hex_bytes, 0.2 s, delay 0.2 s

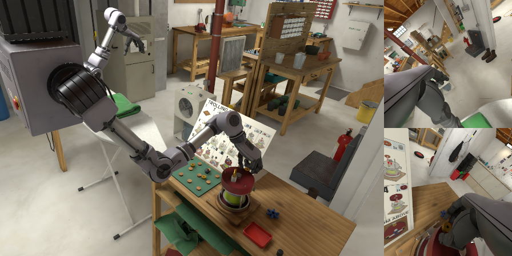R 274 644 801, -1 100 0, 92 1 -40, 32, tips 15 24 124, 23 70 125, 5 71 125, -11 40 66, -27 38 59. L -308 390 1479, 0 100 0, -73 0 -68, 96, tips 15 12 123, 26 -105 124, 5 -106 125, -16 -106 122, -40 -102 103. Base. Camera 805, 4 51 86, 100 -7 0

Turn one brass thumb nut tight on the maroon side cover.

7F97F9806800800800AA2800800800800800800800800800800800800800800800800800800800800800000800800800800800800800800800800800800800800800800800800
